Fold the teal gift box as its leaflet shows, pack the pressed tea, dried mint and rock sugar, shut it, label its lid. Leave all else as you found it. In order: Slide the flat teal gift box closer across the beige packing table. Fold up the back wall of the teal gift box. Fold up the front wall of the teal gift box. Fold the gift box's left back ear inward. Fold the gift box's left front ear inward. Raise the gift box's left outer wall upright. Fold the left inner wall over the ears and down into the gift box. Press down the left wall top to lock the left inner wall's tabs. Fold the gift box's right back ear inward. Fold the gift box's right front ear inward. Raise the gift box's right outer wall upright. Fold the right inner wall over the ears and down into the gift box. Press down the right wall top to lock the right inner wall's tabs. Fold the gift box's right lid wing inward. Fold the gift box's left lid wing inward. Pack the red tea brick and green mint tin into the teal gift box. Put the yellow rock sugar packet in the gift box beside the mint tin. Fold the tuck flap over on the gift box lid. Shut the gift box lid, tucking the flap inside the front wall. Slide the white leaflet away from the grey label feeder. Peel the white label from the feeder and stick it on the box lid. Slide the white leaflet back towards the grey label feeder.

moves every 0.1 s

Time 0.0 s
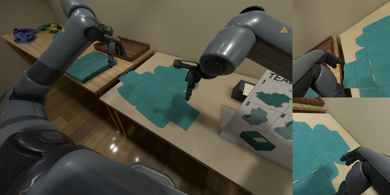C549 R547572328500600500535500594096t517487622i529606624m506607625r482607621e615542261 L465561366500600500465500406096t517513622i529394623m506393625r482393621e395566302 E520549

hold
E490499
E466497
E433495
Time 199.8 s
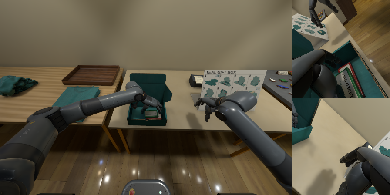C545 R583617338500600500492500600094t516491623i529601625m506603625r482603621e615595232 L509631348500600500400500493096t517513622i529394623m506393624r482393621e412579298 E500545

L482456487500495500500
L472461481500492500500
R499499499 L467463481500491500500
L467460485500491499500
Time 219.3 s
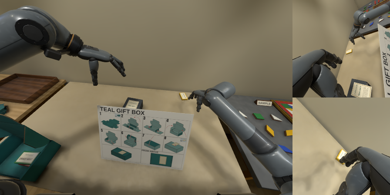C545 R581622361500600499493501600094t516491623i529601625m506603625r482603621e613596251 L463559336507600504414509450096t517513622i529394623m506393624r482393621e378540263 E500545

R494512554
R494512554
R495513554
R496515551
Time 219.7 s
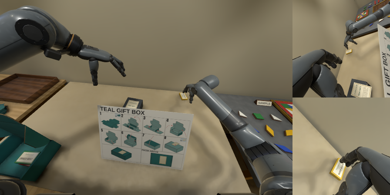C545 R579627381500600499493501600094t516491623i529601625m506603625r482603621e604596271 L463558336507600505414509450096t517513622i529394623m506393624r482393621e378540264 E500545

R497517546
R499522537
R501524528
R501516516
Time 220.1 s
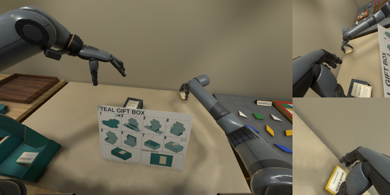C545 R579637398499600499493501600094t516491623i529601625m506603625r482603621e593594284 L463558336507600504414509450096t517513622i529394623m506393624r482393621e378540264 E500545

R501506506501501499500
hold
R500499499501500500500
hold
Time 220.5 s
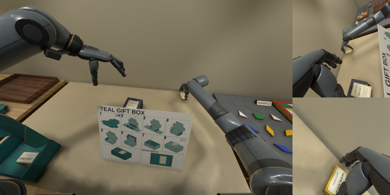C545 R579637399500600500493500600094t516491623i529601625m506603625r482603621e592594286 L463558336507600504414509450096t517513622i529394623m506393624r482393621e378540264 E500545

hold
hold
hold
hold
hold
hold
hold
hold
hold
R500500500
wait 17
R500503504
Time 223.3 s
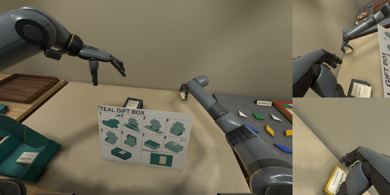C545 R579637399500600500493500600094t516491623i529601625m506603625r482603621e592594285 L463558336507600504414509450096t517513622i529394623m506393624r482393621e378540264 E500545

R501507508500501500500
R500512507
R500516503
R500515500
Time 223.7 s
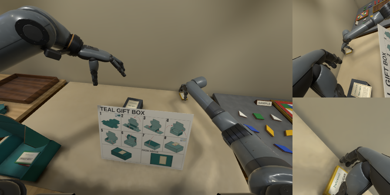C545 R579642401500600500494500600094t516491623i529601625m506603625r482603621e589594287 L463559336507600504414509450096t517513622i529394623m506393624r482393621e378540263 E500545

R500511499
R499506500
hold
R500500500
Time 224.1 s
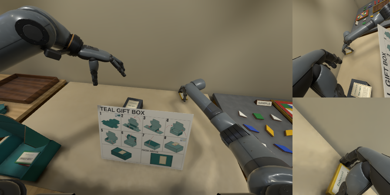C545 R579645401500600500494500600094t516491623i529601625m506603625r482603621e588594287 L463558336507600504414509450096t517513622i529394623m506393624r482393621e378540264 E500545

Rt500506501i500499500m500498500r500498500
Rt500508501i500497500m500495500r500495500
Ri500498500
Rt500505500i500501499m500495500r500495500
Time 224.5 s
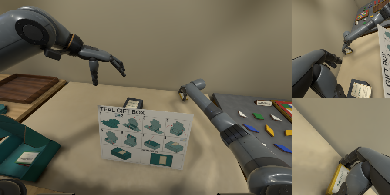C545 R579645401500600500494500600082t516497624i528595627m506598625r483599621e588594287 L463558336507600504414509450096t517513622i529394623m506393624r482393621e378540264 E500545

Rt500499500i501507498m500495500r500495500
Rm500495500r500495500
Rm500495500r500495500
Rm500495500r500495500
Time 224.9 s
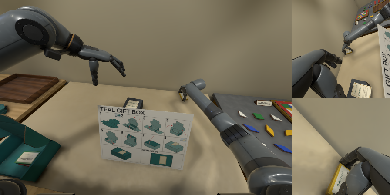C545 R579645401500600500494500600082t516496624i528599626m506592625r483592621e588594287 L463558336507600504414509450096t517513622i529394623m506393624r482393621e378540264 E500545

Rm500495500r500495500
Rm500501500r500499500
Rt500507501i500501500m500501500r500502500
Rt500513502i500498501m500499500r500502500
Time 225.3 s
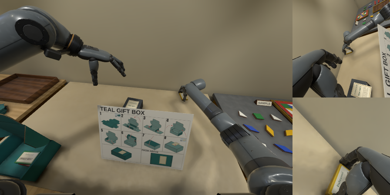C545 R579645401500600500494500600081t517498624i528599626m506592625r483592621e588594287 L463558336507600504414509450096t517513622i529394623m506393624r482393621e378540264 E500545

R500499500t501515502i500496501m500496500r500499500
R500493500t500511501m500494500r500497500
R500485500r500496500
R500474500
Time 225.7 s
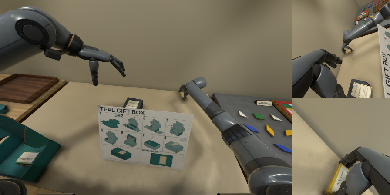C545 R579641401500600500494500600077t517501624i528596627m506592625r483592621e589594287 L463558336507600504414509450096t517513622i529394623m506393624r482393621e378540263 E500545

R500469500r500496500
R500477500
hold
R500499500
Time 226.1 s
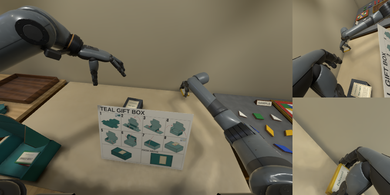C545 R579634401500600500494500600077t517500624i528595627m506592625r483592621e591592288 L463558336507600504414509450096t517513622i529394623m506393624r482393621e378540264 E500545

hold
hold
hold
hold
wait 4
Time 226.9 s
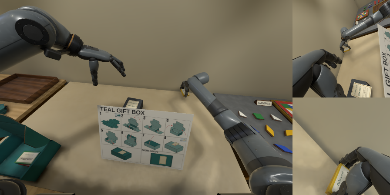C545 R579634401500600500494500600077t517500624i528595627m506592625r483592621e591592288 L463558336507600504414509450096t517513622i529394623m506393624r482393621e378540264 E500545

R502490482
R504481465
R506478455
R506480455t498509500
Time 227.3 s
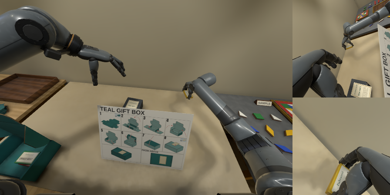C545 R580627387500600501494499600077t517500624i528595627m506592625r483592621e599595278 L463558336507600504414509450096t517513622i529394623m506393624r482393621e378540264 E500545

R504485455
R503489454t498510501e524501462
R502491452499499500500t500511501m500494499
R502492451
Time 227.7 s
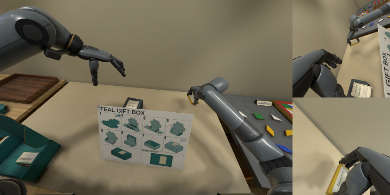C545 R582622368501600501493499600076t516500624i528595627m506592625r483592621e609596261 L463559336508600504414509450096t517513622i529394623m506393624r482393621e378540263 E500545

R502493451499499501500
R502493451m500494500
R502493452499499500500r500496501
R502494455499499500500
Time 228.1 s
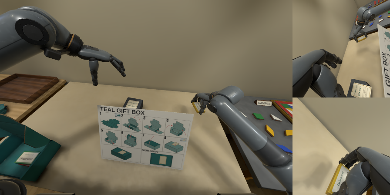C545 R582619347500600501492499600076t516500624i528595627m506592625r483591621e615596243 L463558336508600504414509450096t517513622i529394623m506393624r482393621e378540264 E500545

R502496471
hold
R500500499r500498500
hold
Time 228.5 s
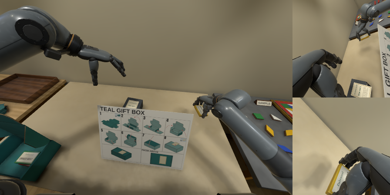C545 R583619342500600501492499600076t516500624i528595627m506592625r483592621e616595236 L463558336507600504414509450096t517513622i529394623m506393624r482393621e378540263 E500545

hold
hold
hold
hold
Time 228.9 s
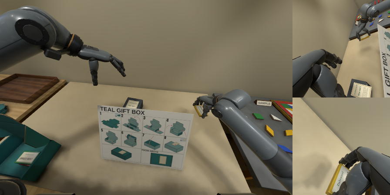C545 R583619342500600500492500600076t516500624i528595627m506592625r483592621e616595236 L463558336507600504414509450096t517513622i529394623m506393624r482393621e378540264 E500545

hold
hold
hold
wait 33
B500500497
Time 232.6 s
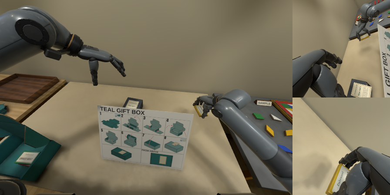C545 R583619342500600500492500600076t516500624i528595627m506592625r483592621e616595236 L463558336507600504414509450096t517513622i529394623m506393624r482393621e378540264 E500545

B498500491
B496500482
B495500473
Rt501510501i501500500r500497500 B494500466
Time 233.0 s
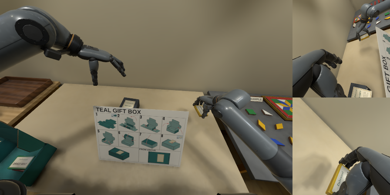C545 R583619342500600500492500600076t516500624i528595627m506592625r483592621e616595236 L463558336508600504414509450096t517513622i529394623m506393624r482393621e378540264 E500545

R501500499 L502500500 B492500459
B491500453
R501499499 B490501446
B488501441
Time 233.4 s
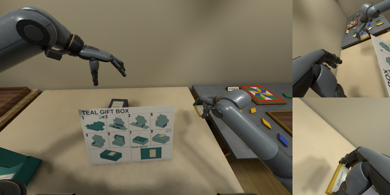C545 R583619342500600500492500600076t517500624i528595627m506592625r483591621e616595239 L463559337508600504414509450096t517513622i529394623m506393624r482393621e377541262 E500545

B487501435
B487501431
B486501425
R500500500 B485501422
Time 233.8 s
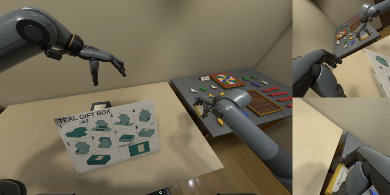C545 R583619342500600500492500600076t517500624i528595627m506592625r483591621e615595240 L463559336507600504414509450096t517513622i529394623m506393624r482393621e376541261 E500545

B484501419
Rt499510501i501500500 L501499499 B483501417
B483501415
R500499499 B483502414
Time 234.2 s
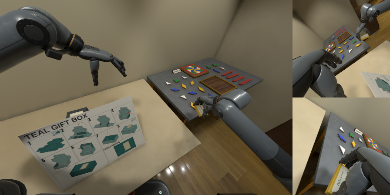C545 R583619342500600500492500600076t517500624i528595627m506592625r483591621e615595241 L463558337507600504414509450096t517513622i529394623m506393624r482393621e376541261 E500545

B484502413
B484502415
B484502418
B484502421
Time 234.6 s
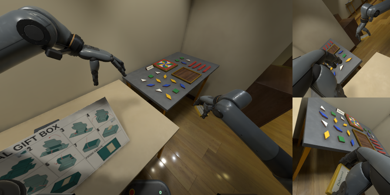C545 R583619342500600500492500600076t517500624i528595627m506592625r483591621e615595240 L463558337507600504414509450096t517513622i529394623m506393624r482393621e376541261 E500545

Rt498510501i501500500 B485501424
Ri501500500 B486501427
Ri501500500 B486501431
Ri501500500 B487501435
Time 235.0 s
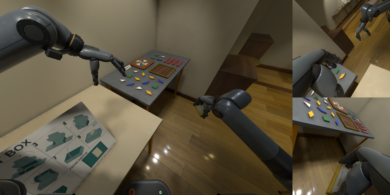C545 R583619342500600500492500600077t516500624i528595627m506592625r483592621e615595239 L463558337507600504414509450096t517513622i529394623m506393624r482393621e377541262 E500545

Ri501500500 B489501441
R499500500t500510501i501500500 L499500499 B490501447
Ri501500500 B491501453
Ri501500500 B492501460
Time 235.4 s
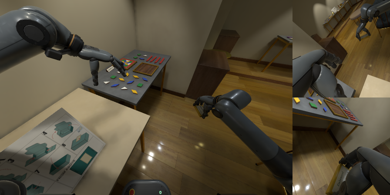C545 R583619342500600500492500600077t516500624i528595627m506592625r483592621e616595236 L463559336507600504414509450096t517513622i529394623m506393624r482393621e378541264 E500545

R499499500i501500500 L499500500 B494501468
Ri501500500 B495501475
Ri501500500 B497501483
R498500501i501500500 L498500500 B498501490
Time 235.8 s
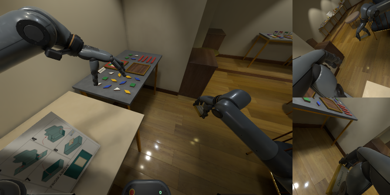C545 R583619342500600500492500600077t516500624i528595627m506592625r483592621e616595237 L463559337507600504414509450096t517513622i529394623m506393624r482393621e377541264 E500545

Ri501500500 B498501497
Ri501500500 B494501500
Ri501500500 B487501500
Ri501500500 B479501501
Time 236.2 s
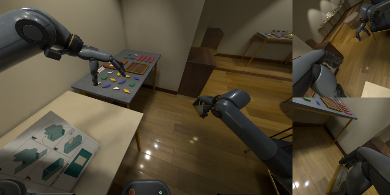C545 R583619342500600500492500600077t516500624i528595627m506592625r483592621e616595235 L463559336508600504414509450096t517513622i529394623m506393624r482393621e378540263 E500545

Rt501510501i501500500 B472501503
Ri501500500 B465500506
Ri501500500 B458500507
Ri501500500 B452500506
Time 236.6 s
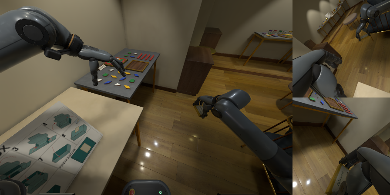C545 R583619342500600500492500600077t517500624i528595627m506592625r483591621e616595238 L463559336507600504414509450096t517513622i529394623m506393624r482393621e378540266 E500545

Rt499510501i501500500 B447500505
Ri501500500 B442499505
Ri501500500 B437499505
Ri501500500 B434499503
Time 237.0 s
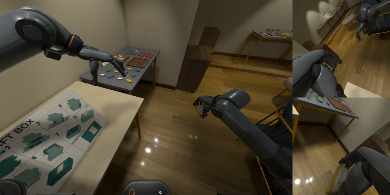C545 R582619342500600500492500600077t517500624i528595627m506592625r483591621e616595236 L463559336507600504414509450096t517513622i529394623m506393624r482393621e377540263 E500545

R500499499i501500500 B432499502
Rt499510500i501500500 B429499502
Ri501500500 B427499501
Ri501500500 B427499500
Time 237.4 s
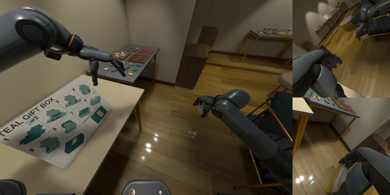C545 R583619342500600500492500600076t517500624i528595627m506592625r483591621e616595240 L463559336507600504414509450096t517513622i529394623m506393624r482393621e378540267 E500545

Ri501500500 B427499500
Ri501500500 B428499499
Ri501500500m500493500 B429499499
Ri501500500 B432500498
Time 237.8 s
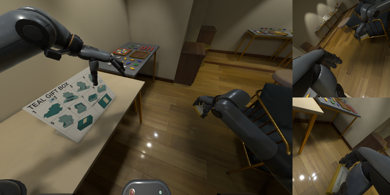C545 R583619343500600500492500600076t516500624i528595627m506592625r483591621e616595240 L463558336507600504414509450096t517513622i529394623m506393624r482393621e378540267 E500545

Ri501500500 B436500498
Ri501500500 B439500498
Ri501500500 B444500500
Ri501500500 B449500500
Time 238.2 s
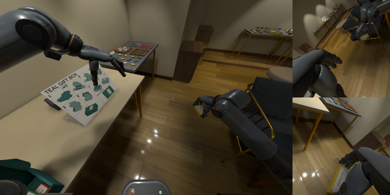C545 R583619343500600500492500600076t516500624i528595627m506591625r483591621e616595239 L463558336507600505414509450096t517513622i529394623m506393624r482393621e378540267 E500545

Ri502500500 B455500500
Ri502500500 B461500500
Ri502500500 B467500500
Ri502500500 B474500500
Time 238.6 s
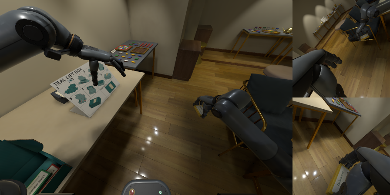C545 R583619343500600500492500600076t516500624i528595627m506591625r483591621e616595238 L463558336507600505414509450096t517513622i529394623m506393624r482393621e378540265 E500545

Ri502500500 B482500500
Ri502500500 B490500500
Ri502500500
Ri502500500 B499500505
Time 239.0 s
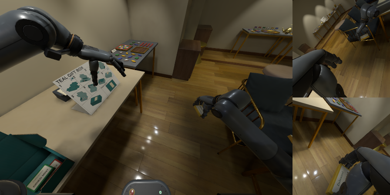C545 R583619343500600500492500600076t516500624i528595627m506591625r483591621e616595236 L463558336507600505414509450096t517513622i529394623m506393624r482393621e378540264 E500545

Ri502500500 B500500513
Ri502500500 B499500523
Ri502500500 B499500532
R498499500i502500500 L498499499 B498500539
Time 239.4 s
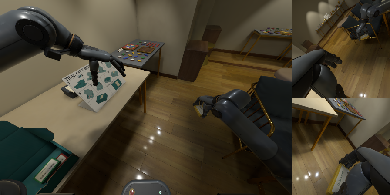C545 R583619343500600500492500600076t516500624i528595627m506591625r483591621e616595235 L463558336507600504414509450096t517513622i529394623m506393624r482393621e378540266 E500545

Ri502500500 B498500546
Ri502500500 B498500553
Ri502500500 B497499559
R499499500i502500500 L499500499 B497499564
